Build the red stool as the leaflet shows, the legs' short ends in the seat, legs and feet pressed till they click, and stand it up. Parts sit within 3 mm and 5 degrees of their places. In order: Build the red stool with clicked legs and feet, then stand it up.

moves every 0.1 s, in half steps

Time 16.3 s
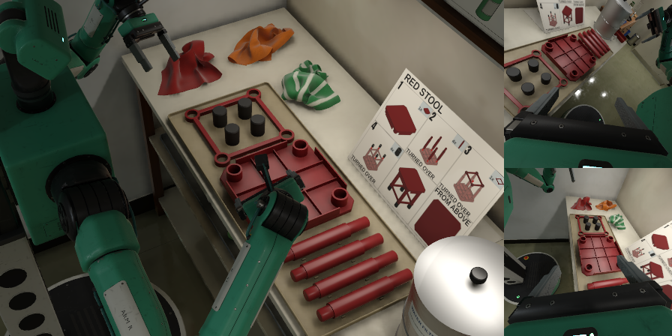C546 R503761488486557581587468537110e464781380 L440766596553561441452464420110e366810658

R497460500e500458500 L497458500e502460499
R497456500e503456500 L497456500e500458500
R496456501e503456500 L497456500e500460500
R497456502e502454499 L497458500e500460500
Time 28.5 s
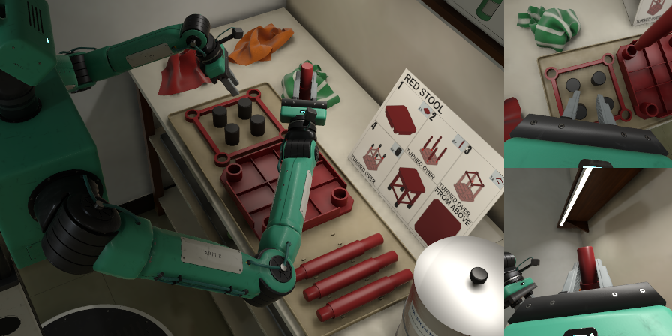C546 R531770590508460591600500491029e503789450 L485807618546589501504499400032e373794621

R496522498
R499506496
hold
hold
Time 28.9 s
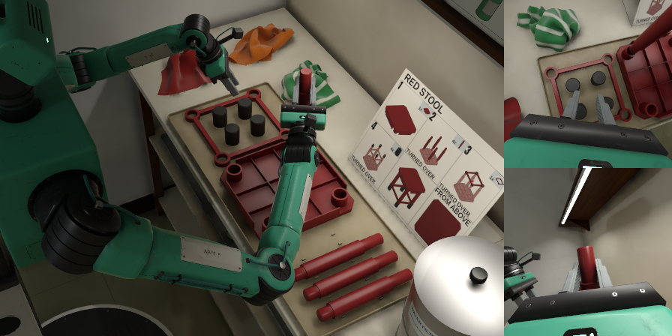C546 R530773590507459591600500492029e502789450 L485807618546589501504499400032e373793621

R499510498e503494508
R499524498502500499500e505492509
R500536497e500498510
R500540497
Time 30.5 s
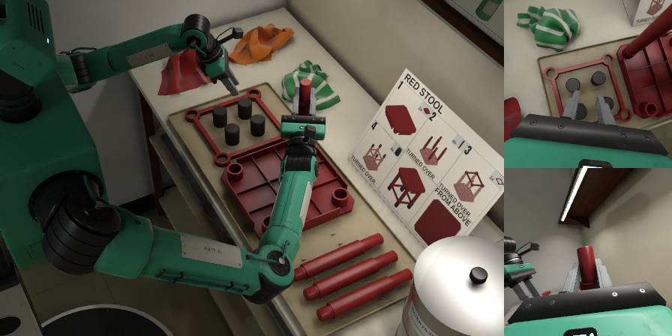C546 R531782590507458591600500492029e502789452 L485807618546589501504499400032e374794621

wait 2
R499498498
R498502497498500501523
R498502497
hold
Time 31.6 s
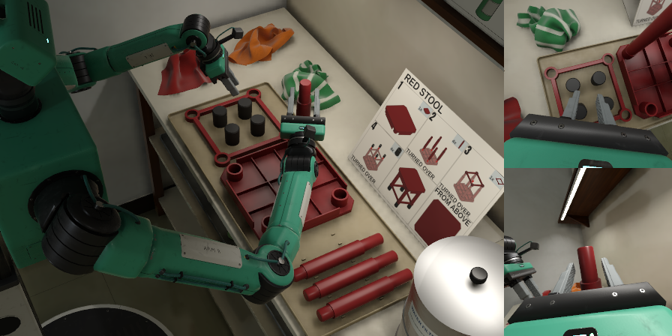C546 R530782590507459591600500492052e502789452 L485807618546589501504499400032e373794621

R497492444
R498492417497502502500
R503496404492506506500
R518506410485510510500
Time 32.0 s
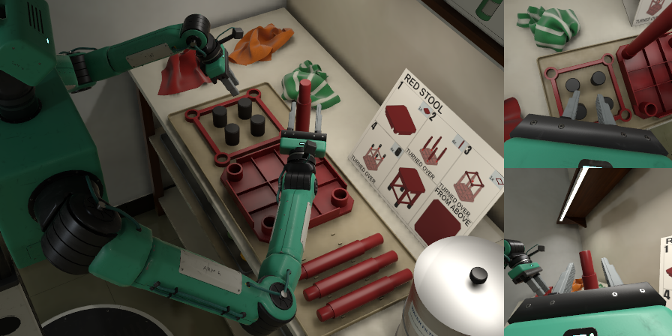C546 R531782572512464593599503489052e503791434 L485807618546589501504499400032e374794621

R529516426477514516500
R533522436474516518500
R533524438474516518500
R534522440472516517500
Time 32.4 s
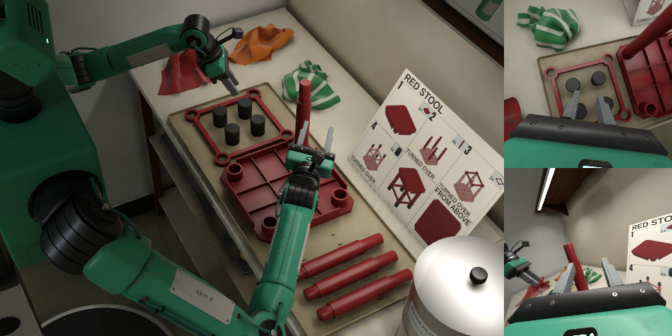C546 R539787559526485595596512476052e498797419 L485807618546589501504499400032e373794621

R533522438471516518497e445550475
R531524440472516519497
R531526440472516519500
R531528440472518519500
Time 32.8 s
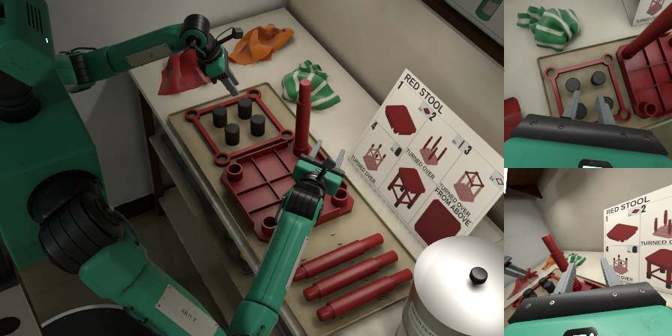C546 R546792546537511592590519461049e486806414 L485807618546589501504499400032e373793621

R531528440472518519500
R528528445472518519500e495502491
R526528446472516517500
R525530447472516517500
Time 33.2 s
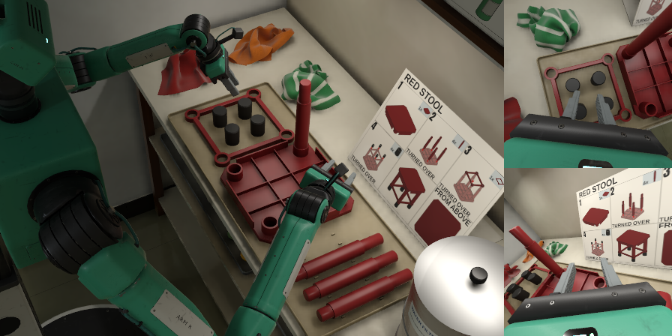C546 R551798535545532584583521448049e484808411 L485807618546589501504499400032e374793621

R523530449472516519500
R521532453472518519500
R520532454472518519500
R518534455471516518500
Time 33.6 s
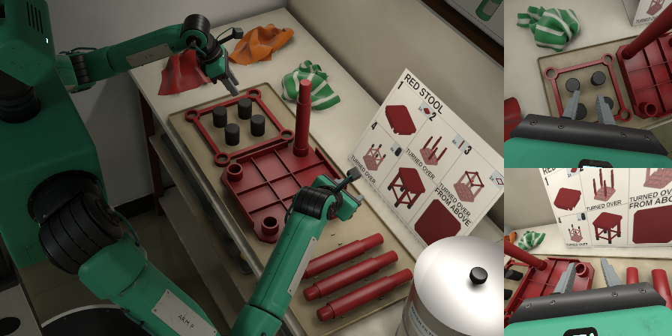C546 R557806525548555569572520434049e486805410 L485807618546589501504499400032e374793621

R517534456471516518500
R515534458472516519500
R513536459472516519500
R513536459471516518500
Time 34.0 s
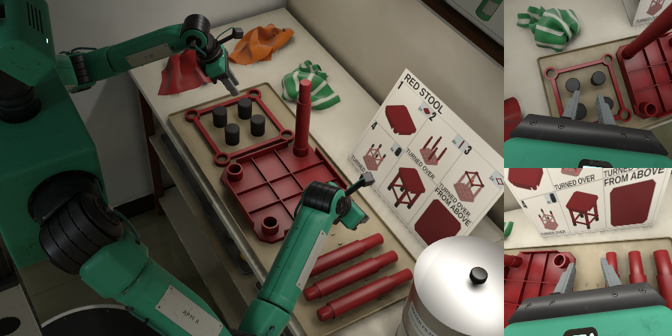C546 R561815515545576546560513421049e490802412 L485807618546589501504499400032e374793621

R513534459471516518497
R512532460472516519500
R509530463474514518500
R506522469480512513500
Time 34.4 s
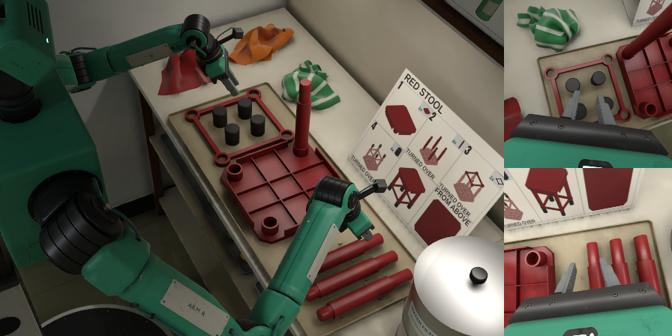C546 R564822506538589525549503413046e495799416 L485807618546589501504499400032e374793621

R504514479486508508500
R501506489491504505500
R499500496
hold
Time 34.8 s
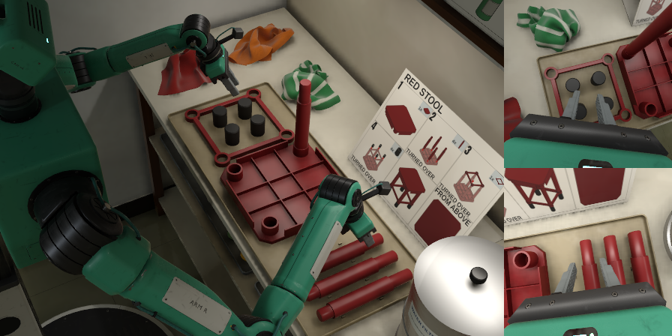C546 R564824505536591519547500412046e496798418 L485807618546589501504499400032e373793621

hold
R506516501
R512534506
R517548509
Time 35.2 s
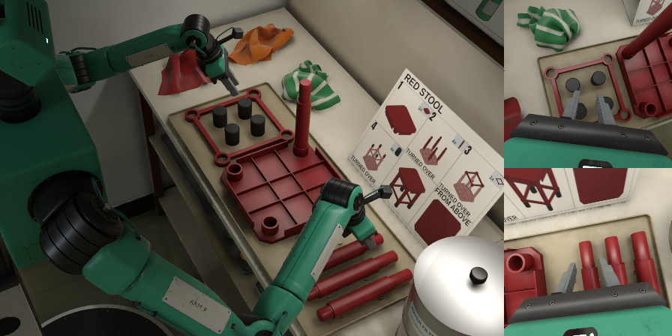C546 R566829506536591519547500412046e496798419 L485807618546589501504499400032e373793621

R519552511
R516544508
R512530506
R506514501
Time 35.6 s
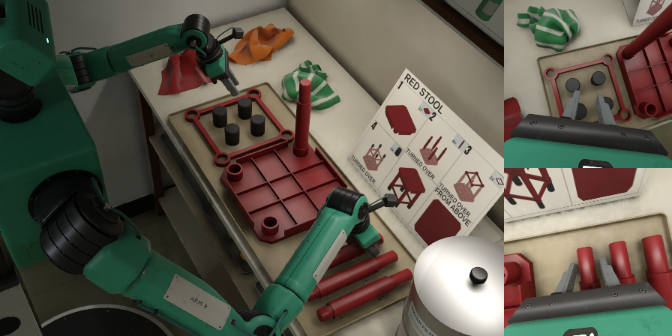C546 R570838507536591519547500412046e495800422 L485807618546589501504499400032e373793621

R500504500
hold
R497498500500500500460
R499498498500500500460
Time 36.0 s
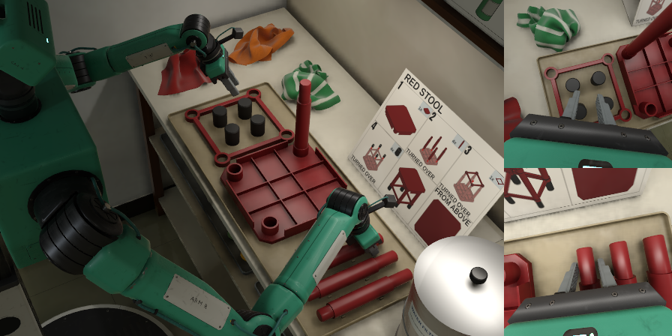C546 R570838507536591519547500412030e495800422 L485807618546589501504499400032e373793621

R499498498500500500462
hold
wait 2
R496472498502500499500
R493442501503500498500
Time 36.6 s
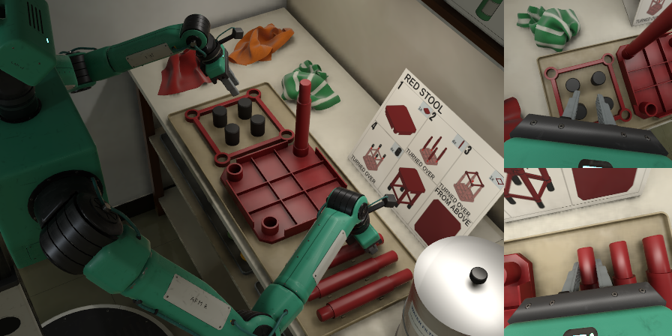C546 R569836507537591519547500412029e495799422 L485807618546589501504499400032e373793621

R494416512508498494500
R498404530514494489500
R502410547522490483500
R505422558525488477500e500504516
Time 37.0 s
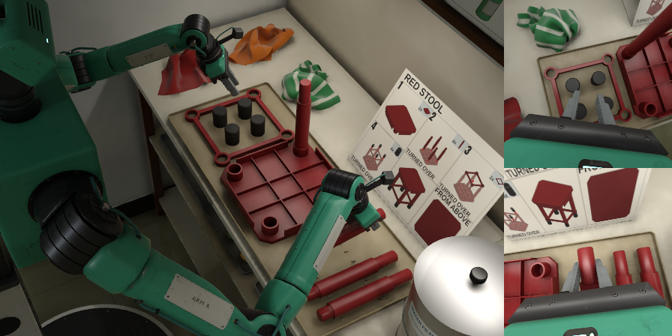C546 R569818514543585530551505414029e498796421 L485807618546589501504499400032e373793621

R506430559527486476500
R503432556527486476500
R500434551527486476500
R497436548527488476500
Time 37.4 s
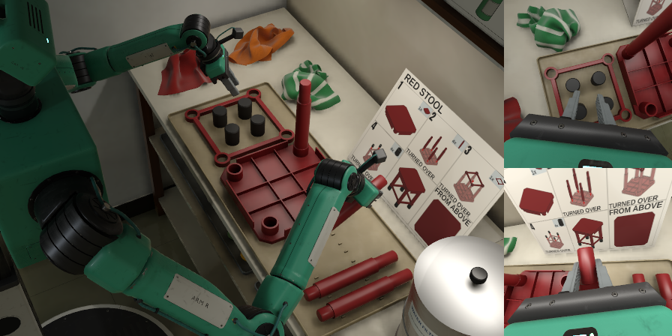C546 R570803526553568551561512421029e497798423 L485807618546589501504499400032e373794621

R493436543529488475500
R491438540529486475500
R487440536527486476500
R486442531527488476500
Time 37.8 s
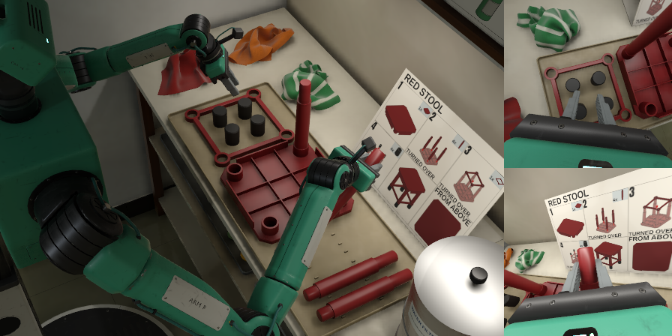C546 R568790535557546568570515430029e495800423 L485807618546589501504499400032e373794621

R485446527527488476500
R484448525527486476500
R482452522527486476500
R481456518527486476500
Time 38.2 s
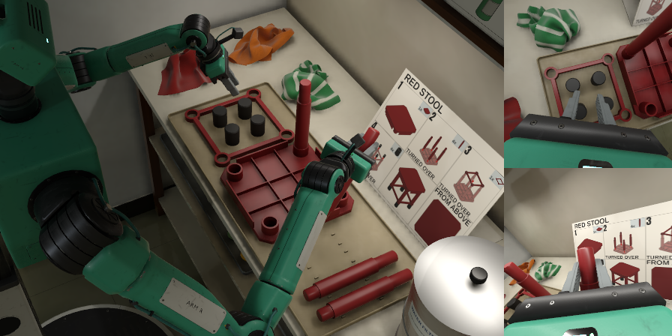C546 R565779541556521580579515441029e492803423 L485807618546589501504499400032e373794621

R478458515530486476500
R477462510529486475500
R476468509527488476500e496502488
R477470506527488476500e504492486
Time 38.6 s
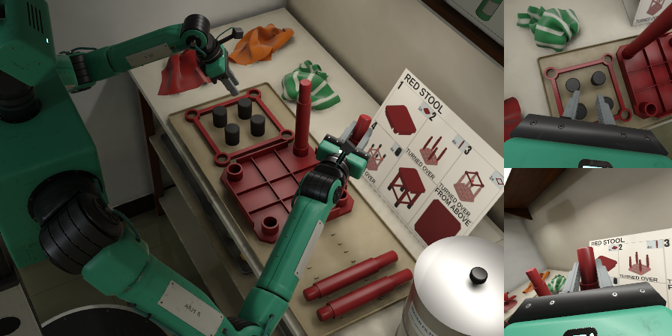C546 R561771544549493587587511452029e490805420 L485807618546589501504499400032e373794621

R477474506527486476500e520476477
R478478502527486476500e531464475
R480490498527488476500e534462478
R479502496524488479500e529468488
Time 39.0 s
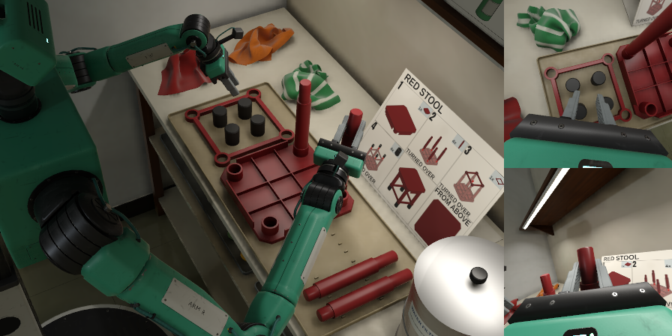C546 R556767545537468587592503462029e494799415 L485807618546589501504499400032e373794621

R485522497516492485500
R490534497507496492500
R494524499
hold
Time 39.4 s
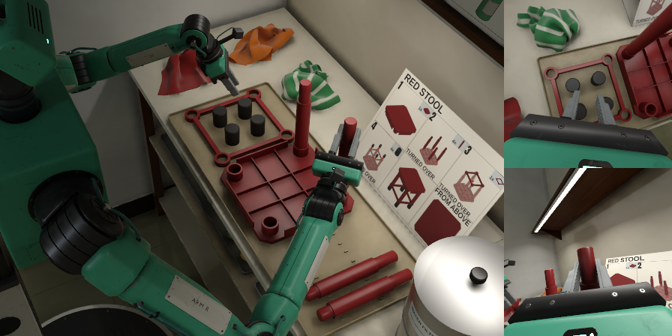C546 R555773545532459585594500465029e496798414 L485807618546589501504499400032e374794621

hold
R499498498
R499500498
R499510498
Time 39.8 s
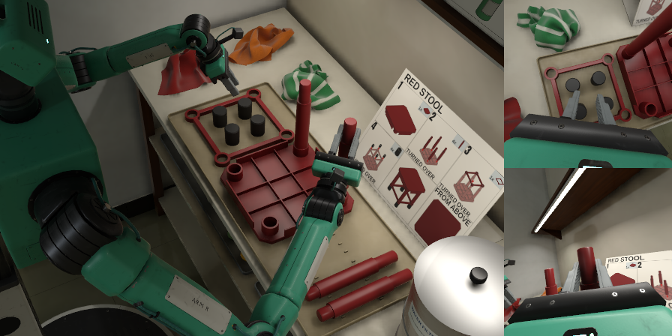C546 R555773545532459586594500465029e496798415 L485807618546589501504499400032e374794621

R497524500
R497534500e505494503
R499540498
R500540497
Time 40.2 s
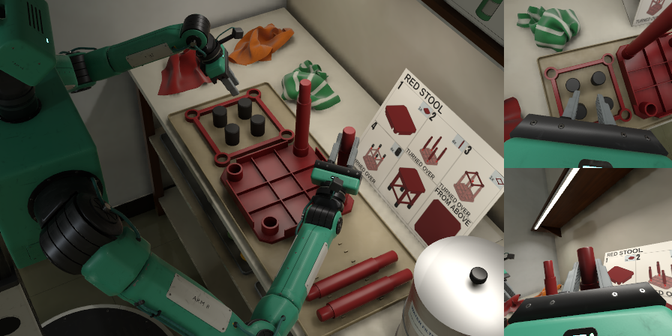C546 R555782545532459585594500465029e496797415 L485807618546589501504499400032e373793621

R496534498
R497528500
R500526500
R500514497497500502500
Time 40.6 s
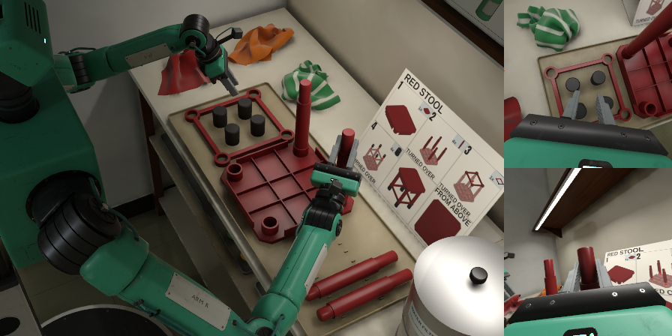C546 R555782545531457585594500465029e496798416 L485807618546589501504499400032e374793621

R500504497
R498498497
R498492497
hold
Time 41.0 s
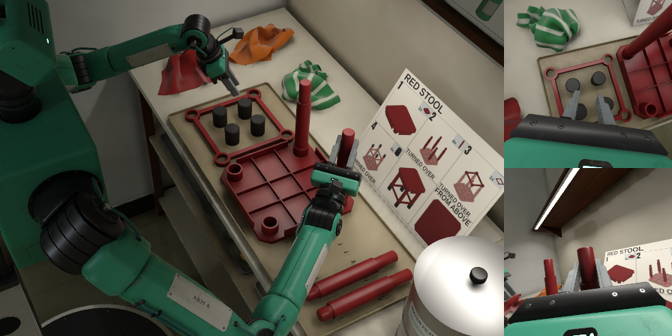C546 R555782545531458585594500466029e496798415 L485807618546589501504499400032e374794621

hold
R499492498
hold
hold
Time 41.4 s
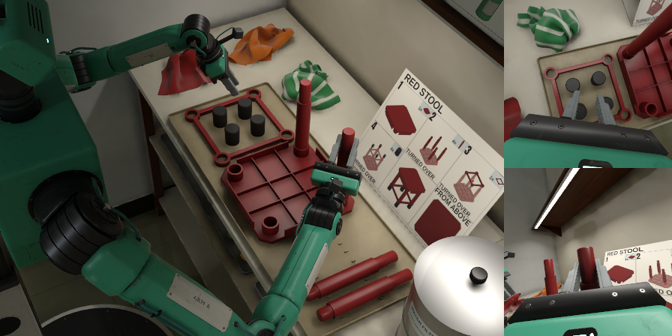C546 R555781545531459586594499465029e496797415 L485807618546589501504499400032e373794621

hold
R499500498
R499504498501500502523
hold
hold
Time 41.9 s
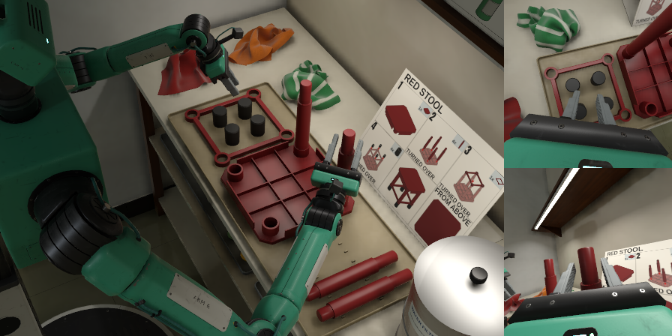C546 R555782545531458585594500466052e496797415 L485807618546589501504499400032e373793621

hold
hold
hold
R489496473
R481492446
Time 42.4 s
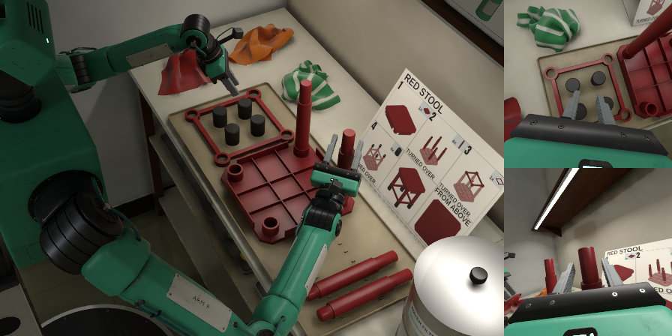C546 R554782543532459585594500465052e495797413 L485807618546589501504499400032e374794621

R478494420495502504500
R482498412491504507500
R497510428484508515500
R516518452478512520500
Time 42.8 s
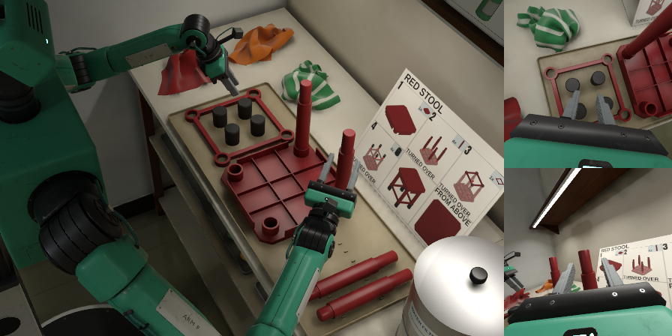C546 R551782528535465587593502463052e490796396 L485807618546589501504499400032e373794621

R524524466473512524500
R525526467473512524500
R524526466475514523500e453546512
R523526464473514524497e455546520
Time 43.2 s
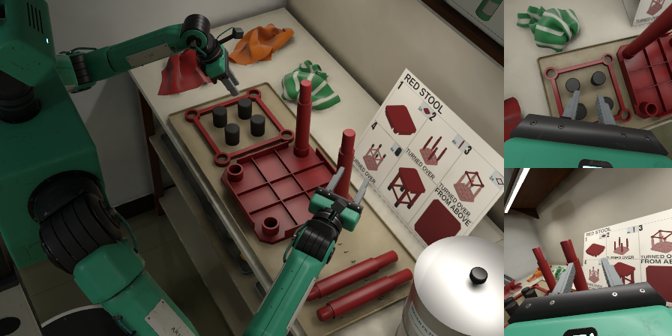C546 R557788520549493587587511452052e481803394 L485807618546589501504499400032e374793621

R523526464473514524500e467536523
R521528465473514524500e480526520
R521530465473514524500e494514518
R518530465473514524500
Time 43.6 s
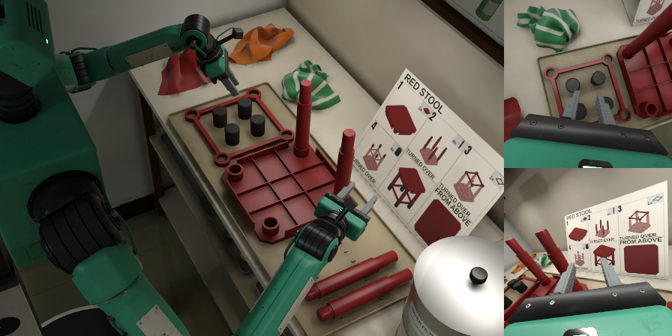C546 R562795512556519581580515441049e476809397 L485807618546589501504499400032e374794621

R517532466473512524500
R516532469473512524500
R516532469473514524500
R512536470473514524500
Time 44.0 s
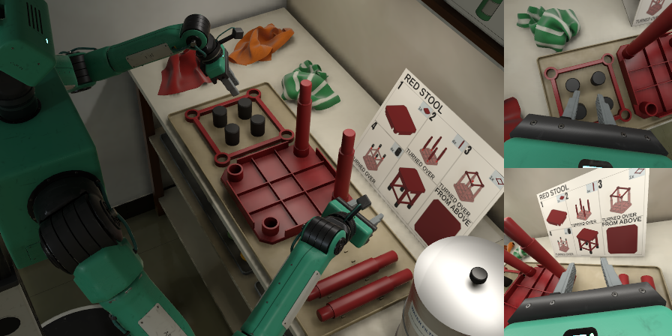C546 R565801506557542570572515432049e479807399 L485807618546589501504499400032e374793621

R511536471473512524500
R511536471472512522500
R510536474472514522500
R507538474473514524497
